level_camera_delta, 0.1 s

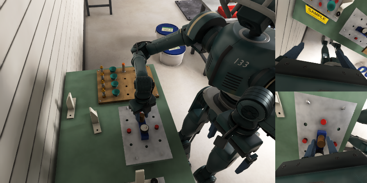R 32 775 593, 0 100 0, 86 0 52, 35. L 260 549 299, 0 100 0, -41 0 91, 110. Base. Camera 902, 1 72 70, 100 -2 0

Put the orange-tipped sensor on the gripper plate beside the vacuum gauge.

R500493500500500500500 B500500500
